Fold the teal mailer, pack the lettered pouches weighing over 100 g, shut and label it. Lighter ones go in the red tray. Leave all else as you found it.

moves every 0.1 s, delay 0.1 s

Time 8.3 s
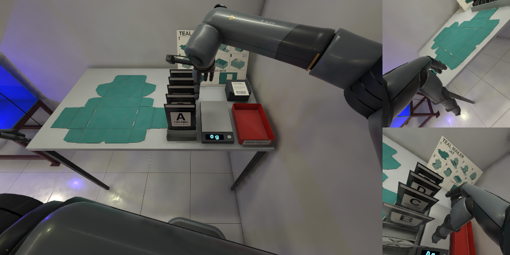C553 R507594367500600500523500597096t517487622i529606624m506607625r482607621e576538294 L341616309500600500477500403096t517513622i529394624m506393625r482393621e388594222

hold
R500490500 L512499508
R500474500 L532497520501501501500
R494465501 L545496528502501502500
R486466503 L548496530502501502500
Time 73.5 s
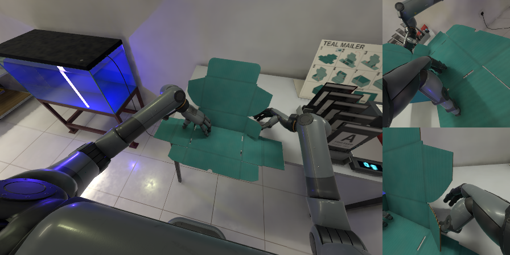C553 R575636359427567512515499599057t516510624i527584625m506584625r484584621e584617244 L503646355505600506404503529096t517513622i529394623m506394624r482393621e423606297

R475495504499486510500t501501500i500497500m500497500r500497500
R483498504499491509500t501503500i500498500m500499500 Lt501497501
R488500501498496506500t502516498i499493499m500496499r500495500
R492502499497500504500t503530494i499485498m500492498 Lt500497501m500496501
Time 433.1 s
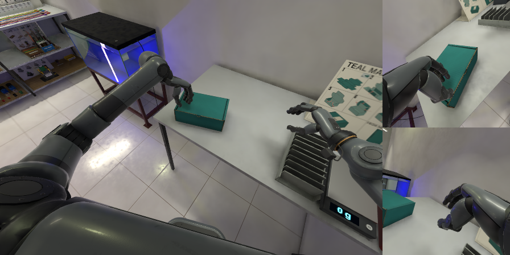C553 R592606333466573560511440579039t517519624i526574625m506575624r485575621e615586201 L490620374507597478421492439028t517474623i526431624m506429624r485429621e412591303

R540505465502516490500t500504500i500497500 L501500514505501501500t500498501i500503500m500504500
R538506464501516490500t500501500i500499500m500498500r500498500 L502500514505500501500i500503500r500505500
R537508463501516490500t500502500i500498500 L502500516505500501500t499501502i500502501m500503501
R537509464501515490500t500501500i500499500m500498500r500498500 L502500518505501501500t500497500i500503500m500504500r500505500
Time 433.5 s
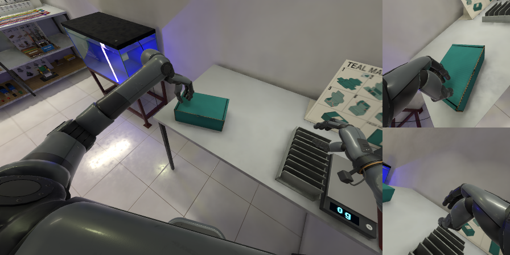C553 R608608320488575566519437575034t517522624i526572625m506573624r485573621e609583184 L490620380506599484421495439022t517472623i525434624m506432624r486434621e415590305

R537511464501515490500 L502500519505501500500t500495500i500504500m500505500
R536511464502516489500i500499500m500498500r500498500 L503500518505500500500t500498500i500502500m500502500
R536512464502516489500 L501501511t501491498i500504499m500502499
R537512465501516490500t500501500i500499500m500498500r500498500 L500500504t500499500i500501500m500502500
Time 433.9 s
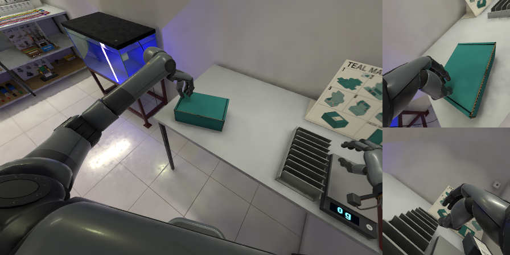C553 R625612304515573567525432569032t517523624i526571625m506571624r485571621e595588170 L491620387505599491420499440015t517469624i525438624m506437624r486438621e419589307

R536513466501516490500t500504499i500497499m500499500e437548507 Lt500495499i500502500m500502500
R536513468501515491500t500502500i500499500m500499500e434551522 Lt501490496i500506498m500503499
R538513472500512495500t500503500i500498500e457535524 L500500500t500502500i500500501m500501500
R541512477499509499500t500500501m500499500r500499500e489515516 Li500498501
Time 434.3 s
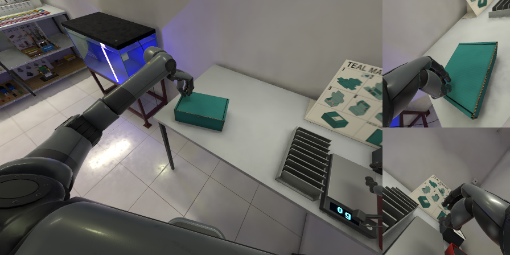C553 R642617289541567561530426561027t517525623i525568624m506569624r485569621e568608173 L491620389505600492421499439005t517462622i525441624m506439624r486439621e419589308

R547512483498505503500t500503500i500498500m500499500e518501508 Lt499508503m500499501
R552510491497503506500t499500500i500499500m500499500r500499500e537493506
R555509498497502506500e545490510
R555508503498502506500m500499500r500499500e546490516
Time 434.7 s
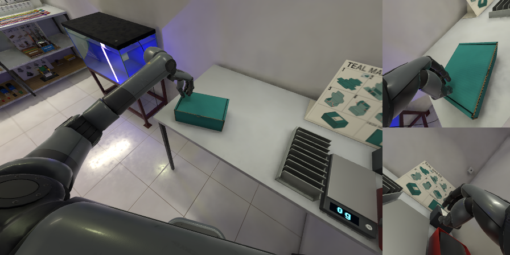C553 R665623281544571555538430560025t517527624i525567625m506568624r486568621e572611178 L491620389505600492421499439012t517468624i525439625m506439625r486439621e419589308

R555507507498502506500e544491522
R551506508497502506500e540491526
R532504505t500501500e524493518
R511501502e509497506
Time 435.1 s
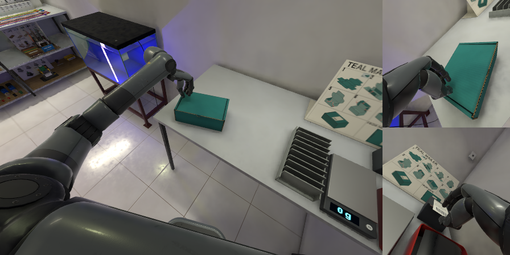C553 R687626284538577552545436562025t516526624i525567625m506567624r486568621e590608188 L491620389505600492421499439012t517468624i525439625m506439625r486439621e419589308

hold
hold
hold
hold
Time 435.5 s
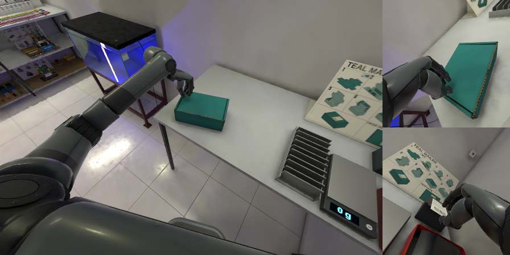C553 R688626284538577552546436562024t516527624i525567625m506567624r486568621e593607189 L492620389505600492421499439012t517468624i525439625m506439625r486439621e419589308

hold
hold
L500500500
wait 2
R507511509
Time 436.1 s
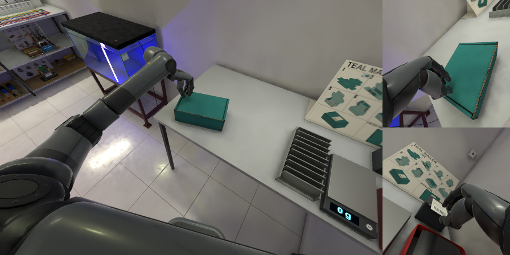C553 R688626284538577551546436562024t516527624i525567625m506567624r486568621e593607189 L492620389505600492421499439012t517468624i525439625m506439625r486439621e419589308

R512519517500499500500
R511515517 L501500500
R507506511
R503500505500500500500
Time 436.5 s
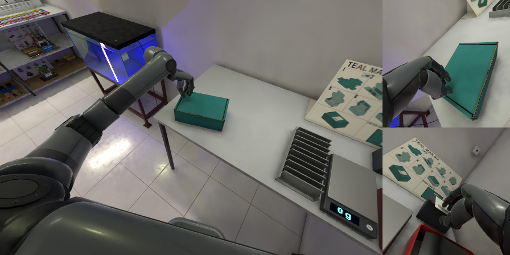C553 R692632289538577552545436562024t516527624i525567625m506567624r486568621e594610198 L492620388505600492421499439012t517468624i525439625m506439625r486439621e419589307

hold
hold
Rt500503500i500497500m500498500r500497500
Rt500505500i500495500m500496500r500495500
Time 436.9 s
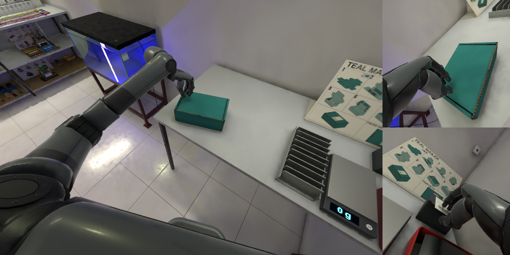C553 R693632291538577552545436562024t516527624i525567625m506567624r486567621e595610200 L492620388505600492421499439012t517468624i525439625m506439625r486439621e419589308

Rm500496500r500495500
Rt500505500i500495500m500496500r500494500
Rt500504500i500495500m500496500r500494500
Rt500504500i500495500m500496500r501494500
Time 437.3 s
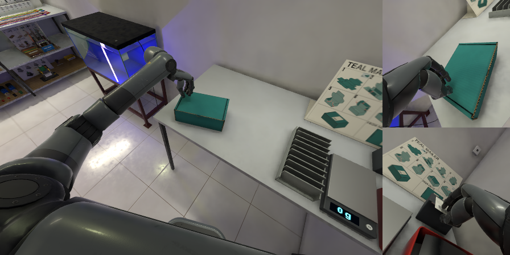C553 R693632291538577552545436562013t516533624i525561625m506562624r486561621e595610199 L492620388505600492421499439012t517468624i525439625m506439625r486439621e419589308

Rt500505500i499495500m500496500r501494500
Rt500505500m500495500r501494500
Rt500507500i500500499m500501500
Rt501509497i500495498m500498499r500498499
